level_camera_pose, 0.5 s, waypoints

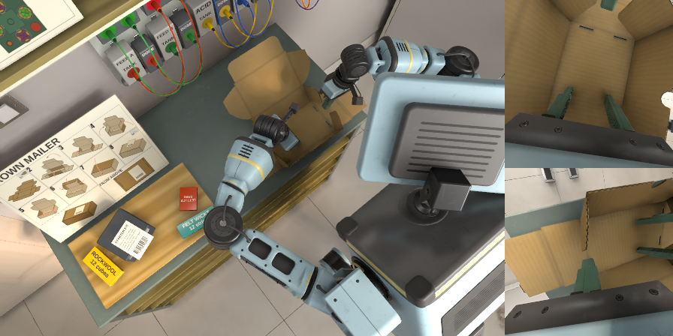R 195 1113 556, -25 95 -16, -76 -30 -57, 0. L 78 1147 464, 35 90 26, 60 0 -80, 59. Base. Camera 1165, -4 95 29, 100 4 0
R549778389475595484424470443000 L520787366535590526560500420059 B500500500

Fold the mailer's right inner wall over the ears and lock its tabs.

R571779409466594496424470443000 L520790366534590525560500420059
